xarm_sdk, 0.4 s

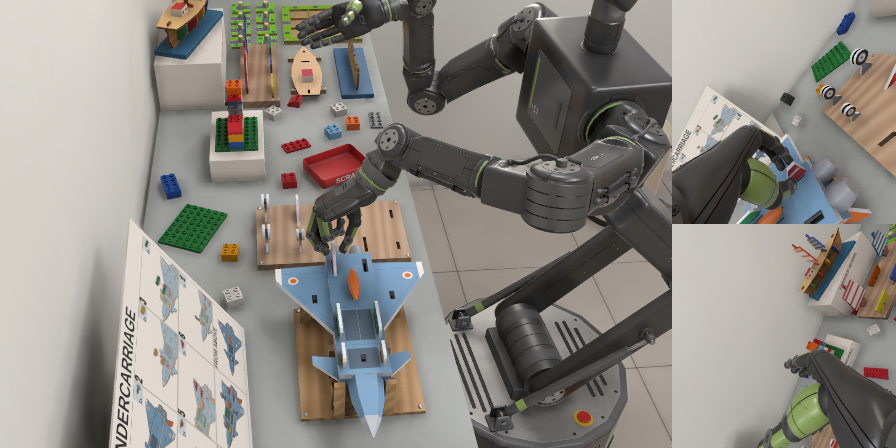R 507 -232 344, 73 68 2, 63 -66 -40, 96, tips 15 -12 123, 21 106 124, 4 106 125, -13 107 122, -28 104 102. L 553 201 138, 6 24 -97, -99 13 -3, 16, tips 15 -32 124, 24 -63 125, 7 -63 125, -10 -40 59, -22 -40 53. Base. Camera 743 1230 1081, -14 -75 -65, -99 17 2
right.set_servo_cartesian([507.0, -232.1, 344.1, -86.6, -66.2, -49.9])
right.set_gripper_position(850)
right.move_thumb(14.9, -12.0, 123.1)
right.move_index(21.1, 105.6, 124.2)
right.move_middle(3.9, 106.3, 125.3)
right.move_ring(-12.6, 106.7, 121.6)
right.move_little(-28.1, 104.4, 102.2)
left.set_servo_cartesian([553.0, 201.4, 138.2, -178.3, 14.4, -97.2])
left.set_gripper_position(142)
left.move_thumb(15.1, -31.8, 124.0)
left.move_index(23.5, -63.1, 125.5)
left.move_middle(6.8, -62.6, 125.0)
left.move_ring(-9.8, -40.0, 58.5)
left.move_little(-21.5, -40.1, 53.2)
base.move(0.0, 0.0, 0.0)

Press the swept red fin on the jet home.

right.set_servo_cartesian([506.8, -231.6, 344.3, -86.8, -66.2, -49.7])
left.set_servo_cartesian([554.2, 201.0, 157.4, -179.1, 7.4, -95.5])
left.set_gripper_position(145)
left.move_thumb(15.3, -30.8, 123.9)
left.move_index(23.5, -62.6, 125.6)
left.move_middle(6.8, -62.1, 125.5)
left.move_ring(-9.8, -40.4, 63.6)
left.move_little(-21.5, -39.0, 58.9)
base.move(0.0, -0.2, 0.0)
